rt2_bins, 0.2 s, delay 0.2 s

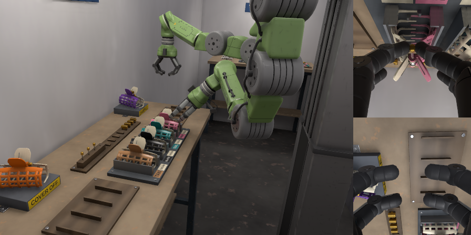R 524 -439 1032, 0 0 -100, -100 0 0, 26, tips 18 -21 131, 18 21 131, -18 20 130, -18 -20 130. L 384 -149 940, 67 -1 -74, 1 100 -1, 4, tips 19 10 147, 18 -10 147, -18 -40 147, -18 41 147. Base. Camera 127 899 1333, 23 -91 -35, -96 -26 4

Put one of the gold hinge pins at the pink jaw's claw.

0 128 128 128 128 128 128 203 128 128 128 128 128 128 128 128 128 128 128 128 130 128 128 128 128 128 255 128 128 128 128 128 128 128 128 128 128 128 128 128 128 128
